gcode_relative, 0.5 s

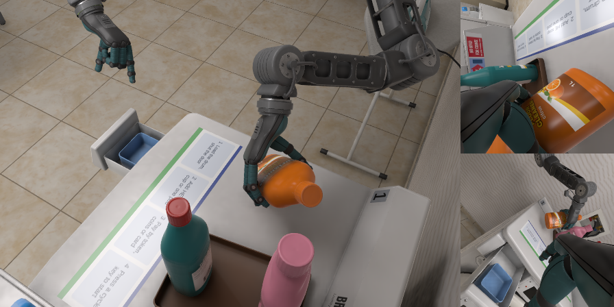R 543 -162 1113, 41 9 -91, -3 100 8, 66, tips 15 -8 124, 15 102 125, 6 43 74, -10 40 66. L 631 341 1120, 17 72 -67, -84 46 28, 96, tips 17 11 123, 22 -106 124, 5 -96 126, -12 -96 122. Camera 1031 465 1742, -52 -32 -79, -51 86 0

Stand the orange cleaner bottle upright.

T1 G91 G1 X0.0 Y0.0 Z0.0 A0.0 B0.0 C0.0 S65.4
T2 G91 G1 X6.1 Y16.5 Z4.1 A16.6 B-12.3 C2.9 S81.7
T2 M100 (thumb) -0.9 0.5 0.0
